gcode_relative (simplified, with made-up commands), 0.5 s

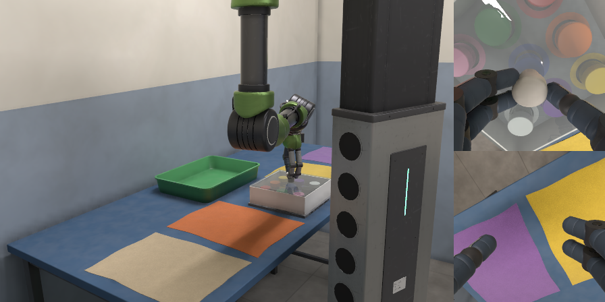R 359 -499 228, 0 1 -100, 0 100 1, 60, tips 0 -39 145, 12 38 146, -12 38 146. L 306 -65 103, 0 0 -100, 94 -34 0, 21, tips 0 22 145, 12 -17 145, -12 -17 146. Base. Camera -779 835 555, 83 -50 -26, -52 -85 -3

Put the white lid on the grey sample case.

T1 G91 G1 X0.0 Y0.0 Z0.0 A0.0 B0.0 C0.0 S60.1
T2 G91 G1 X0.0 Y0.0 Z-0.3 A0.0 B0.0 C0.0 S42.3
T2 M100 (thumb) 0.0 27.3 6.6
T2 M100 (index) 0.0 -29.5 8.0
T2 M100 (middle) 0.0 -28.9 7.0
